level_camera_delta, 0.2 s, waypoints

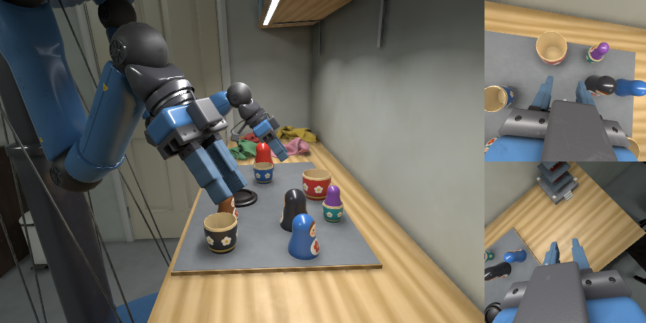R -29 154 352, 50 81 -30, -52 0 -85, 28. L 110 266 846, 56 83 -5, -8 0 -100, 47. Base. Camera 449, -2 32 95, 100 6 0

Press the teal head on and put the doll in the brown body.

R500500500 L455514544500479503507 B500500500
